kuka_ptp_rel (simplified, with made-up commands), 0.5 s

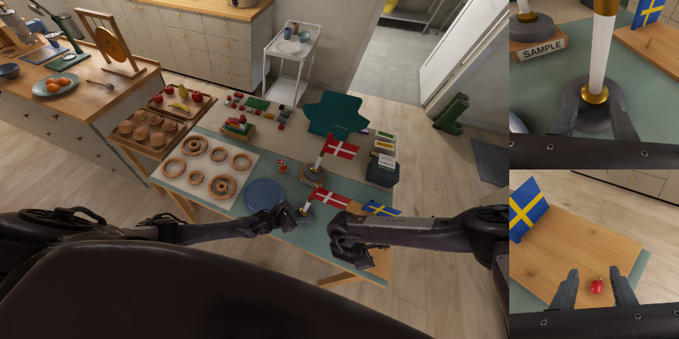R joints 69 24 -133 88 -73 -50 55, 396 -310 97, 34 -59 -73, -88 -48 -1, 40. L joints 17 15 -68 60 6 0 -150, 482 -55 41, 60 -60 -52, -71 -71 0, 40. Torso joints 944. Base. Camera 120 23 844, 54 18 -82, 32 -95 0

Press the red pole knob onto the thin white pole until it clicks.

R: PTP_REL {A1 -6.22, A2 -0.74, A3 3.68, A4 -6.91, A5 1.86, A6 -4.00, A7 -5.69}
L: PTP_REL {A1 0.07, A2 -0.29, A3 -0.01, A4 -0.64, A5 0.01, A6 0.35, A7 0.01}
SET_torso({t1 1.6})
